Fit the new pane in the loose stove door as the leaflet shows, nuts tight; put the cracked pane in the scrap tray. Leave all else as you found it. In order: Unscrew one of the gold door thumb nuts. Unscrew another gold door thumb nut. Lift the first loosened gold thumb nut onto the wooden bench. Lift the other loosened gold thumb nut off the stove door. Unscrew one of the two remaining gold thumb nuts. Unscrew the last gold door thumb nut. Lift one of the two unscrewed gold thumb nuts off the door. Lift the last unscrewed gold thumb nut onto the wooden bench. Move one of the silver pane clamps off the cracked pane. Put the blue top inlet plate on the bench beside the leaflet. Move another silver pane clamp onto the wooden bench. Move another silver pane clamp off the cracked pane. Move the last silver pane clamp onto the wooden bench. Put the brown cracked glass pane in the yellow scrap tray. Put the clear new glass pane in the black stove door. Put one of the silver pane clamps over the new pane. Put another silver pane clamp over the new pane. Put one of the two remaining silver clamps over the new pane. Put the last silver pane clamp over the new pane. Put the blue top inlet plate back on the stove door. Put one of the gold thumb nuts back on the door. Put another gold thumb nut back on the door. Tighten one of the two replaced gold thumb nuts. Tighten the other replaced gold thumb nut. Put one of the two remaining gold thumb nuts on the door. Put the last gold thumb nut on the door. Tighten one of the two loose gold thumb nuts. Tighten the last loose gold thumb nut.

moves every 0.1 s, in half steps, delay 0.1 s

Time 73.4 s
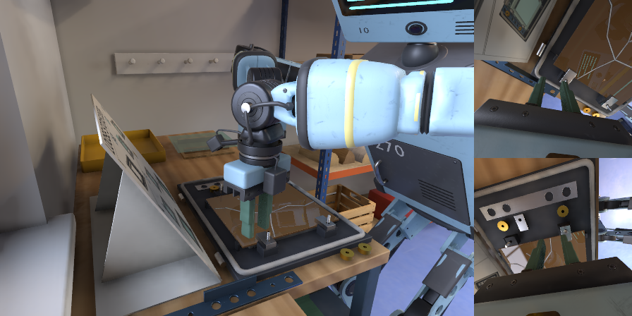C521 R517575426499600501591500542031e506512502 L510577364500600500582500558029e576514323

R534500498 L519502533500540500500
R511500499 L507502511501514498500
hold
hold
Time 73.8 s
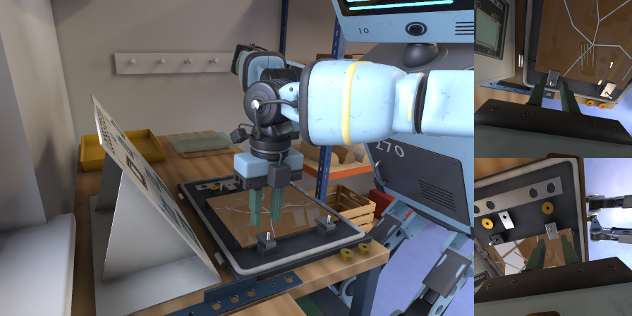C521 R521575426500600500591500542031e506512501 L512577368500600500591500542029e576515323

hold
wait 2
R499522502e498506499 L500522500
R499544502e496512501 L500542500499498502500
R500546500 L500544500
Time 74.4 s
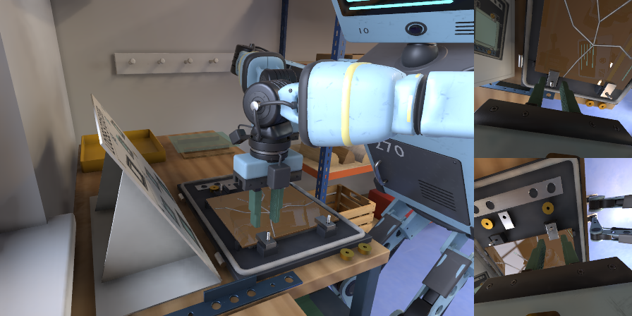C521 R521579426500600500591500542031e506513501 L512581368500600500591500543029e575517323

R500534500 L501532498
R502518501 L500518500
L500506500
hold
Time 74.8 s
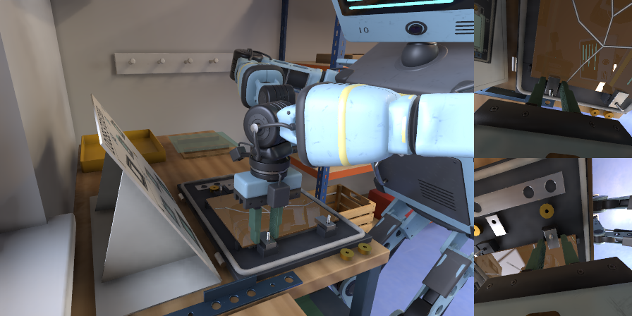C521 R521584426500600501591500542031e505516500 L512586368499600500590500543029e575519323

R500500500500498500469 L500500500500500500471
hold
hold
hold
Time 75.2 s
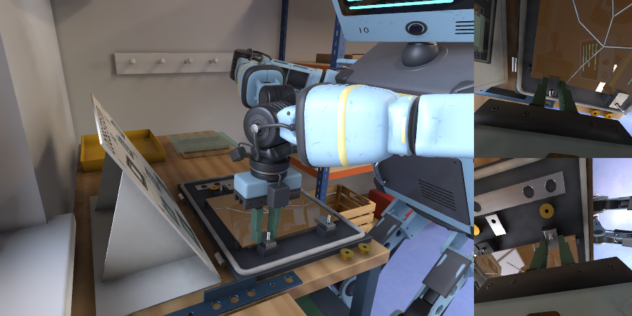C521 R521584426500600501590500543021e505516500 L512586368499600500590500543021e575519323

hold
hold
R500482500 L500478500
R497464501 L503454499e506474500
R488458505 L515446492e518466489
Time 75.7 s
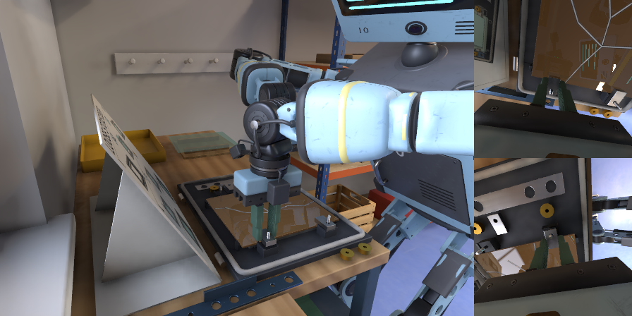C521 R521580426500600500590500543021e506514501 L512581368499600500590501543021e576516323

R476464509500502500500 L535454482e532472472
R454476519 L562474463e551480451
R450492520 L579494453e565488439
R452514521 L577522455
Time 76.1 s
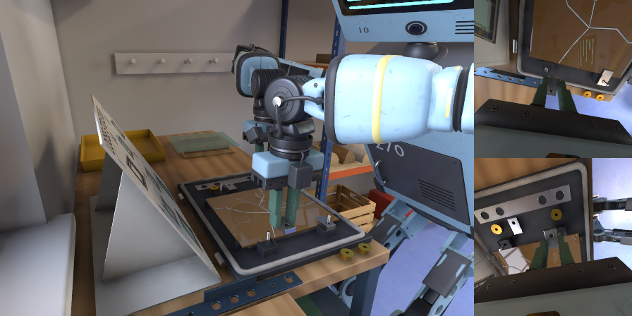C521 R512575430500600500591500542021e507513506 L526575359499600500590501543021e586512313

R459530519 L559544464501502498500
R471544512 L534566479
R486550506500502500500 L511576493
R496544501 L503566499
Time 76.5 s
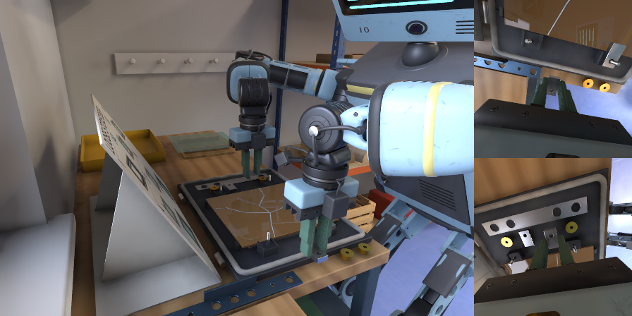C521 R507585432500600501591499541021e507518508 L532590356500600500591500542021e591518307

R500532500 L500544500e496514501
R502516501 L500520500e496504501
hold
hold
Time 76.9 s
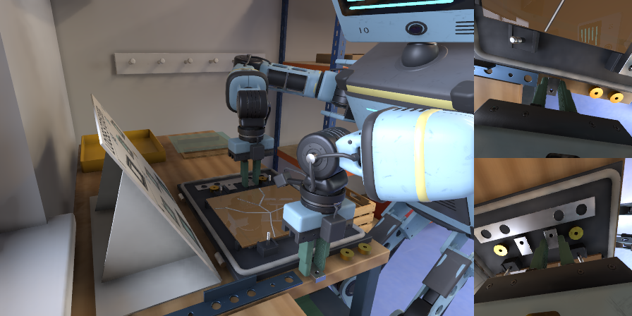C521 R507588432500600500591500541021e506520508 L532593356499600500591500542021e591521307

hold
R500502500500500500510 L500504500500500500510
hold
hold
hold
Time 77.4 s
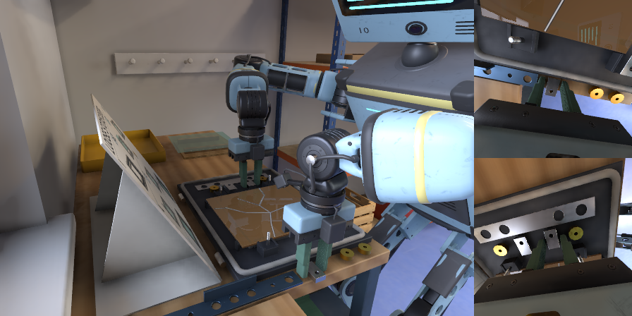C521 R507588432500600500591500541031e506520508 L532594356500600500591500542031e591521307

R500488500498498499500 L500488500
R501466498496494499500 L500468500
R503454497490480497503e509482519 L501448503
R510460495481458494500e511492531 L503436505
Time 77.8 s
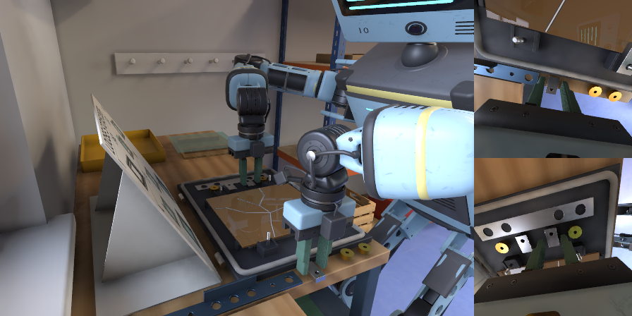C521 R507584432501600498589500545031e507518510 L532589356499600500591500542031e592518307

R513470493469440492505e515510546 L508438515
R515476492462428494500 L513450531
R518480491456422501504 L520470550
R518480491450420505500 L526486565e481480521
